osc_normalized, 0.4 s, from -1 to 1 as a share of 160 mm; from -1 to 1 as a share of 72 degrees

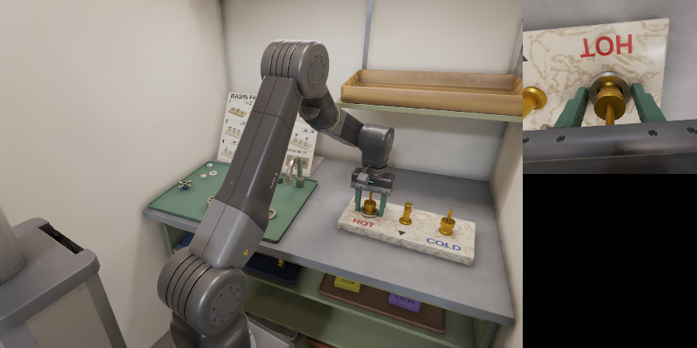R 625 -110 43, 0 0 -100, -9 100 0, 57. Camera -201 -345 609, 70 53 -47, 58 -81 -6

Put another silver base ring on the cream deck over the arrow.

[0.001, 0.004, 0.100, 0.000, 0.000, 0.000, -0.21]
